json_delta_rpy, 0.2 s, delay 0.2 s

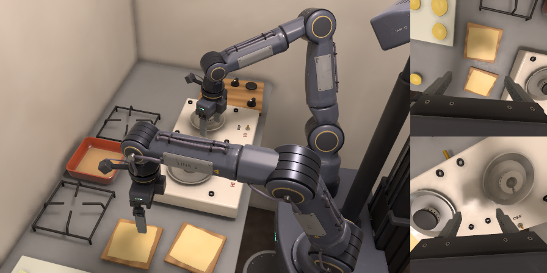R 420 -191 133, 0 0 -100, -42 -91 0, 72. L 525 202 190, 0 0 -100, 0 -100 0, 110. Base. Camera 331 791 1008, 8 -72 -68, -99 -14 3

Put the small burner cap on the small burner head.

{"right": {"position": {"x": -17.4, "y": -57.1, "z": -5.7}, "rotation": {"roll": -0.2, "pitch": 0.2, "yaw": 2.1}}, "left": {"position": {"x": 0.0, "y": -0.4, "z": 0.0}}}
